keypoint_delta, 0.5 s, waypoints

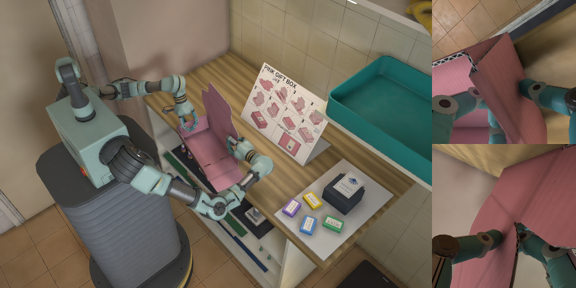R -1 1291 1138, -58 20 79, -82 -9 -57, 0, tips 0 -10 144, 3 4 141, -7 4 143. L -190 1347 1270, 18 95 -26, -54 32 78, 18, tips 0 25 145, 6 -11 142, -5 -12 142. Base. Camera 2191, -4 76 65, 100 5 0

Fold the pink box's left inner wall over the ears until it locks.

R498507499505504502495503495t500516490i485490488m520489485 L499495516488493465485480457t500501500i501500500m499500500 B500499500
